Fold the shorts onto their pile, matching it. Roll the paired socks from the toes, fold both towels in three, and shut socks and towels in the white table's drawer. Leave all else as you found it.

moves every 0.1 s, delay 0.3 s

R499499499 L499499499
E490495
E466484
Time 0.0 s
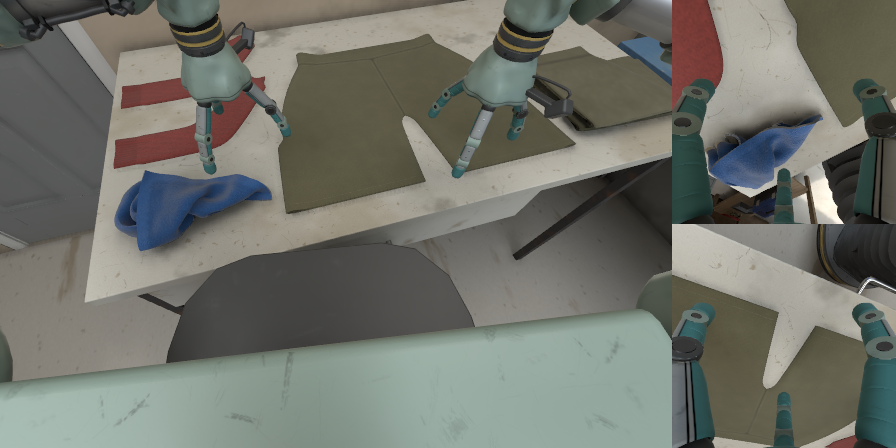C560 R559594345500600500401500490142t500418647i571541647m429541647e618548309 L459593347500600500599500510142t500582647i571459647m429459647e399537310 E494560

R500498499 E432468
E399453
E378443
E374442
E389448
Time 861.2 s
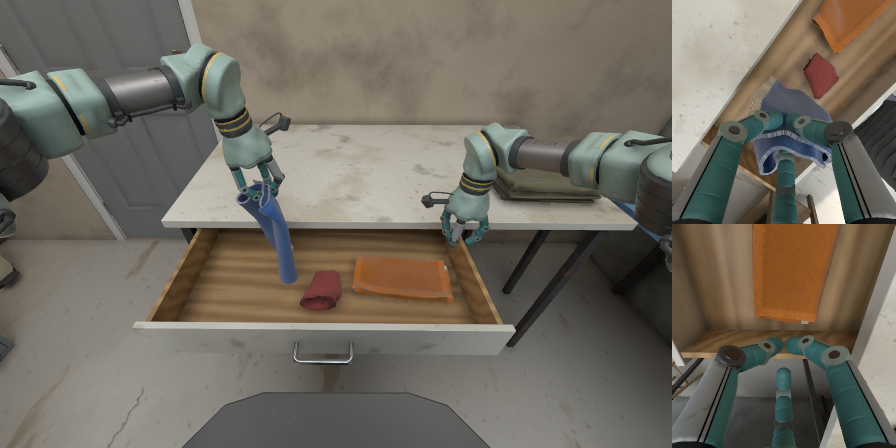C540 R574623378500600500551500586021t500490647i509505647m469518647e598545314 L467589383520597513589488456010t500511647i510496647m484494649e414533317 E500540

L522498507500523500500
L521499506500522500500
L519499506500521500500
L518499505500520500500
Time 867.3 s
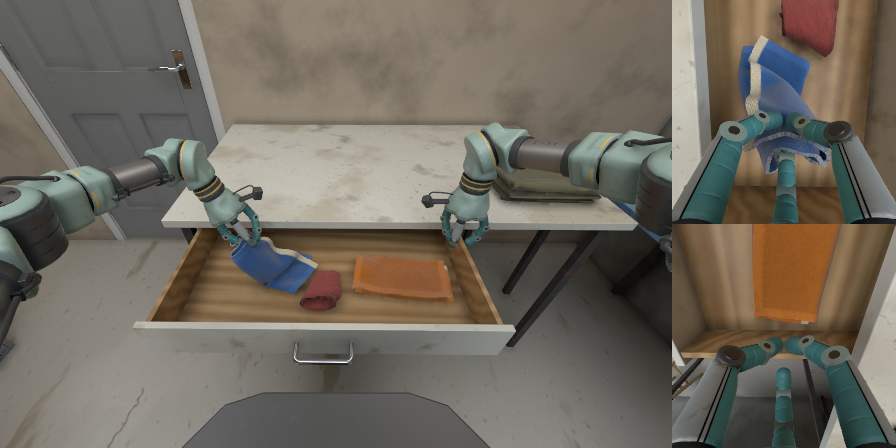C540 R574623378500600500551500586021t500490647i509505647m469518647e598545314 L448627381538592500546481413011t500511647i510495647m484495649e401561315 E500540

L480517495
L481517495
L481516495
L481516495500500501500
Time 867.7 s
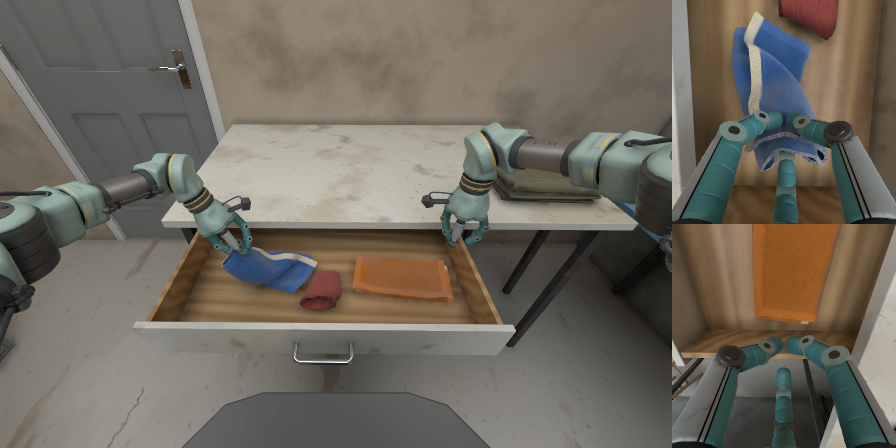C540 R574623378500600500551500586021t500490647i509505647m469518647e598545314 L442633380540592500546480414011t500511647i510495647m484495649e399565313 E500540

L481516495500500502500
L482515495
L484514495501500502500
L486512495501500502500
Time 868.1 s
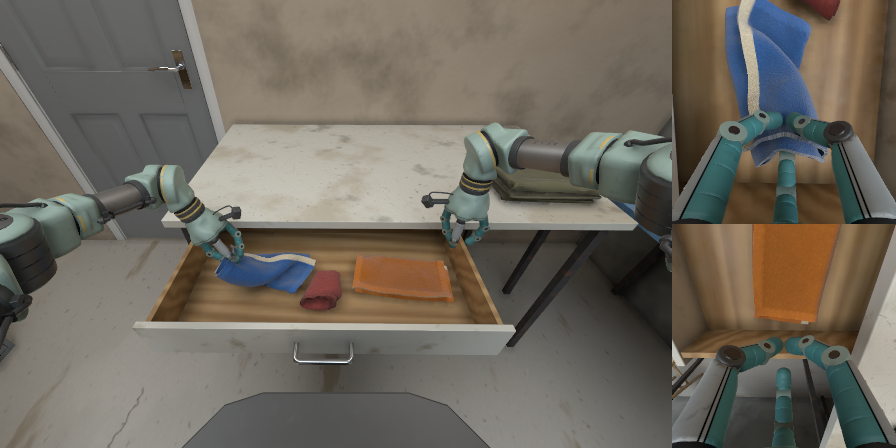C540 R574623378500600500551500586021t500490647i509505647m469518647e598545314 L436639379540592500546479414011t500511647i510495647m484495649e397568312 E500540

L489509496
hold
hold
hold
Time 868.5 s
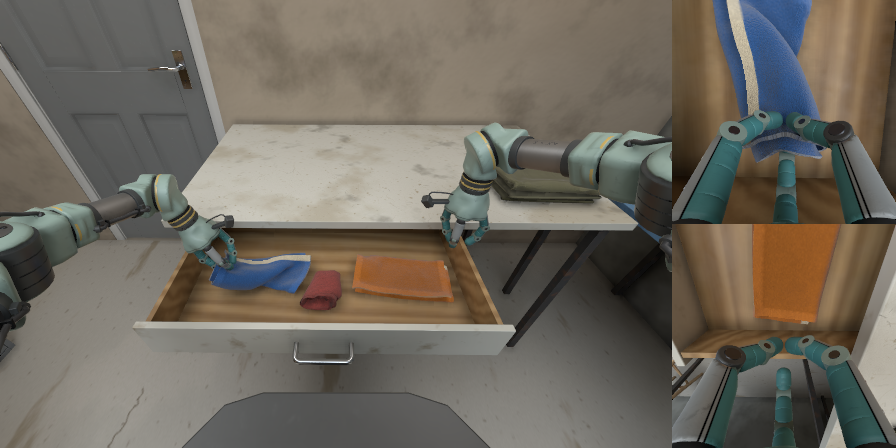C540 R574623378500600500551500586021t500490647i509505647m469518647e598545314 L431643378539592500546481413011t500511647i510495647m484495649e396569311 E500540

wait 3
L501498499
L502498499
hold
hold
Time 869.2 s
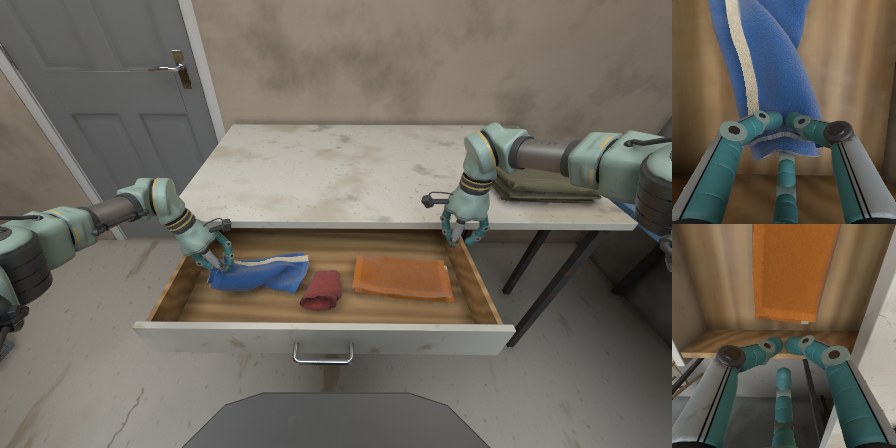C540 R574623378500600500551500586021t500490647i509505647m469518647e598545314 L429645378538593500546481413010t500511647i510495647m484495649e396570310 E500540

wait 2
L500498501
L499498505501500501500
L497498508501500502500
L496498511502500503500
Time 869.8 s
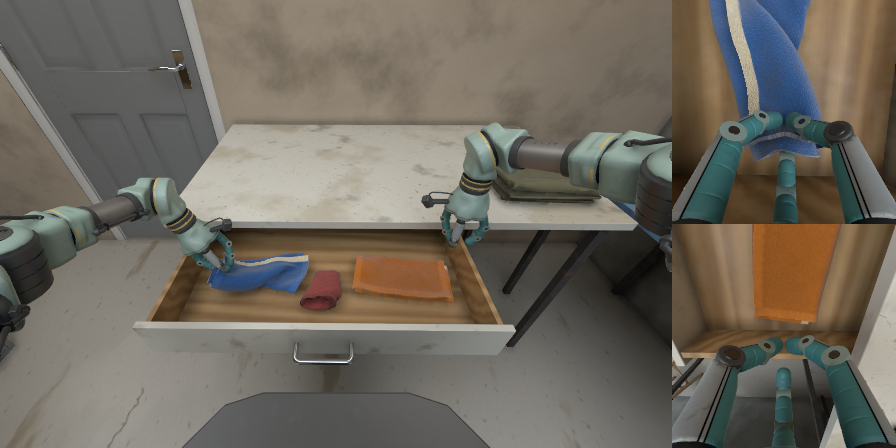C540 R574623378500600500551500586021t500490647i509505647m469518647e598545314 L430645378538593500546481413011t500511647i510495647m484495649e396570311 E500540

L496498512503500503500
L495498513503500503500
L494498512504500503500
L494498511503499504500
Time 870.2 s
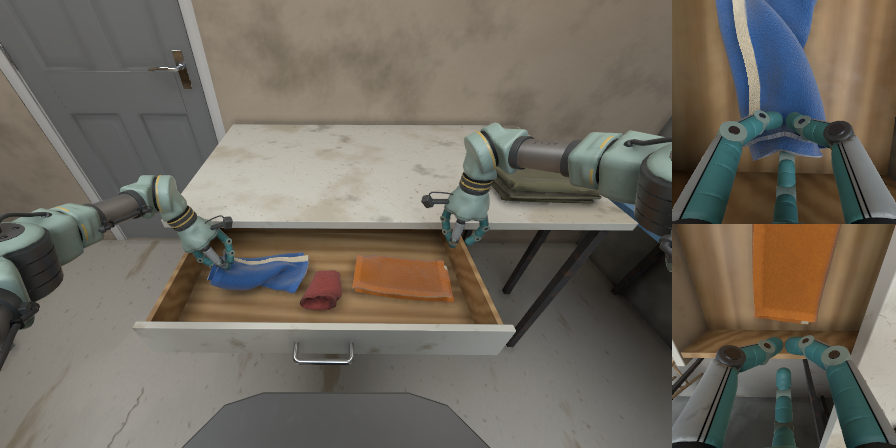C540 R574623378500600500551500586021t500490647i509505647m469518647e598545314 L429645382536593502547483413010t500511647i510495647m484495649e399570313 E500540

L493499509503499504500
L493499508502499505500
L493500506501500505500
L492501505501500506500
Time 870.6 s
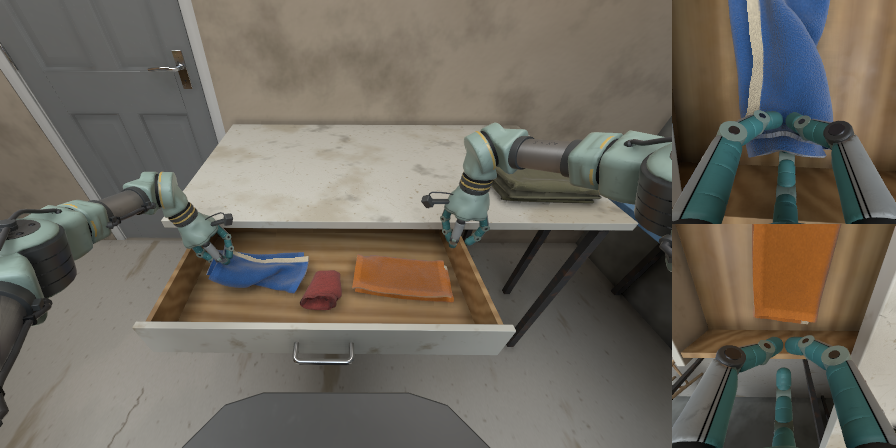C540 R574623378500600500551500586021t500490647i509505647m469518647e598545314 L426645386533594505548488413010t500511647i510495647m484495649e402570314 E500540

L491502505501500506500
L490503504501500506500
L490503503501500506500
L491503502501500506500
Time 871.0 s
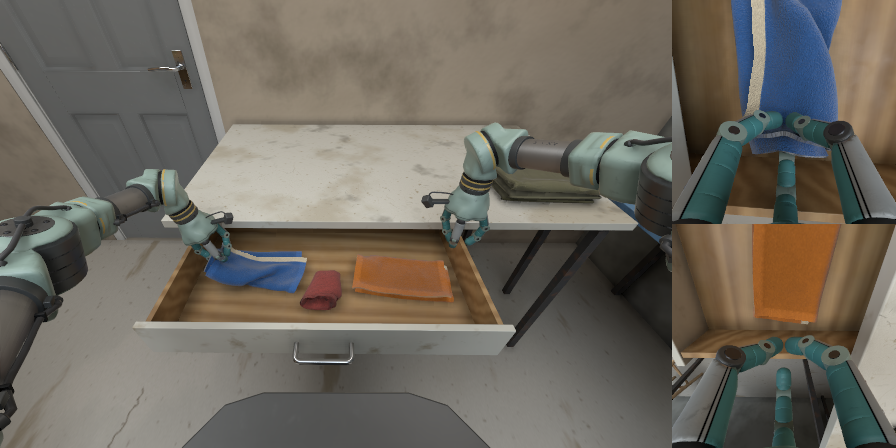C540 R574623378500600500551500586021t500490647i509505647m469518647e598545314 L424645388527596506549492413010t500511647i510495647m484495649e405570316 E500540

L493502501
L495502500501499504500
hold
hold
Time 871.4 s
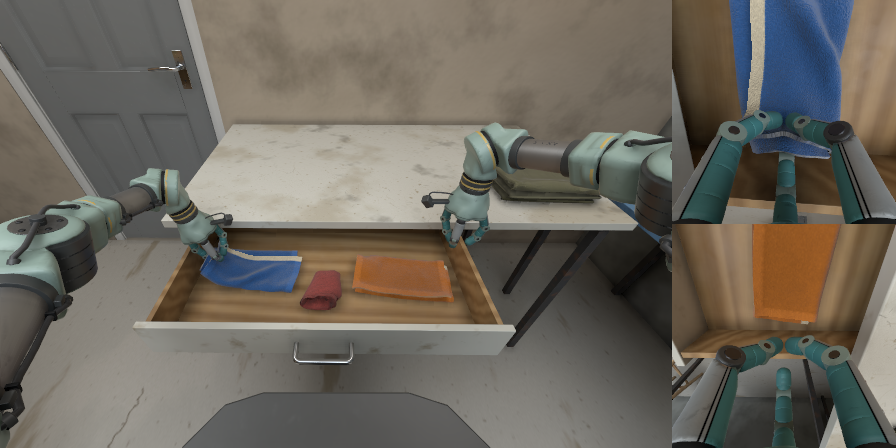C540 R574623378500600500551500586021t500490647i509505647m469518647e598545314 L421647390522597507549495413010t500511647i510495647m484495649e407571317 E500540

hold
L500498498
hold
hold
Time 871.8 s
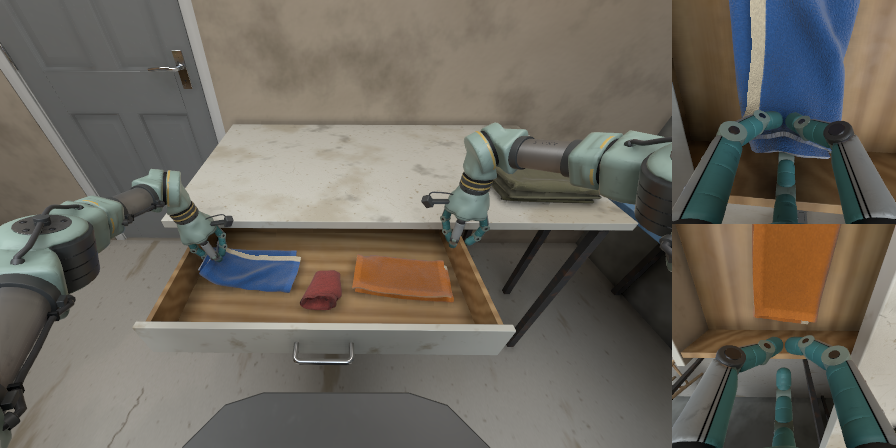C540 R574623378500600500551500586021t500490647i509505647m469518647e598545314 L420648390519598507550497413010t500511647i510495647m484494649e407571317 E500540

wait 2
L502500497
L503503497
L504506497
L505508498
L505510498
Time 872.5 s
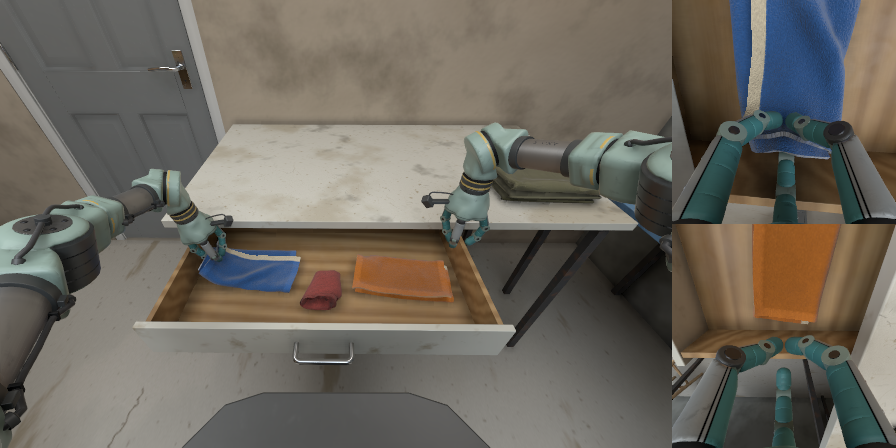C540 R574623378500600500551500586021t500490647i509505647m469518647e598545314 L420648390520598507550497413010t500511647i510495647m484494649e408571317 E500540

L506511497500501500500
L506512497
L506510497
L506509497500500500500
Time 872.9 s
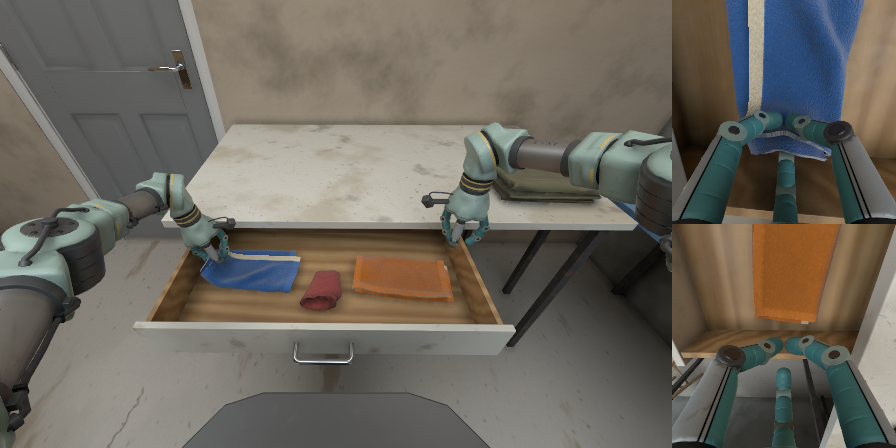C540 R574623378500600500551500586021t500490647i509505647m469518647e598545314 L421651390520598507550497413010t500511647i510495647m484494649e410573318 E500540

L504506497
L503504497
hold
hold
